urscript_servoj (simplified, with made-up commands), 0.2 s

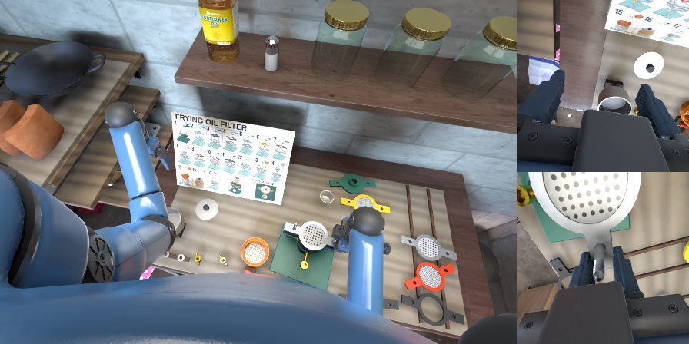R joints -2 -17 118 0 -102 -80, 330 -208 936, 0 0 -100, 99 -14 0, 28. L joints 31 16 99 0 -115 -31, 457 445 1030, 0 0 -100, 0 -100 0, 94. Torso joints 825. Base. Camera 96 13 1734, 48 10 -87, 19 -98 0
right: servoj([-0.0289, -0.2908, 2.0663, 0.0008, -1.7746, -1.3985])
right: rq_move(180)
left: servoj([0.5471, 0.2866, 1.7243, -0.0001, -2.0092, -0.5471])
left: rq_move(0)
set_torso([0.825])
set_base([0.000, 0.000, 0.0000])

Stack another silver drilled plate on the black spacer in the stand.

right: servoj([-0.0275, -0.2939, 2.0279, 0.0023, -1.7320, -1.4000])
right: rq_move(255)
left: servoj([0.5475, 0.2859, 1.7255, 0.0001, -2.0094, -0.5474])
set_base([0.000, 0.000, 0.0002])
